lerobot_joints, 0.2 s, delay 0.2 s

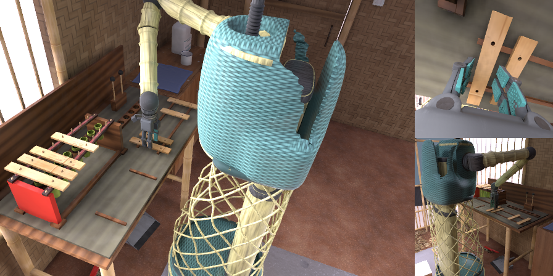R joints 102 21 36 130 63 46 117, 446 -74 57, 0 0 -100, -5 -100 0, 50. Torso joints 829. Base. Camera -58 1007 1084, 16 -75 -64, -95 -28 10
{"j1.pos": 101.7, "j2.pos": 21.3, "j3.pos": 36.3, "j4.pos": 130.2, "j5.pos": 62.6, "j6.pos": 46.4, "j7.pos": 117.3, "grip.pos": 44, "t1.pos": 829.2, "forward.pos": 0.0, "left.pos": 0.0, "turn_left.pos": 0.0}

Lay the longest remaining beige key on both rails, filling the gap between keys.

{"j1.pos": 100.2, "j2.pos": 21.1, "j3.pos": 36.0, "j4.pos": 129.2, "j5.pos": 61.3, "j6.pos": 46.3, "j7.pos": 117.7, "grip.pos": 27, "t1.pos": 829.3, "forward.pos": -0.1, "left.pos": 0.0, "turn_left.pos": 0.0}
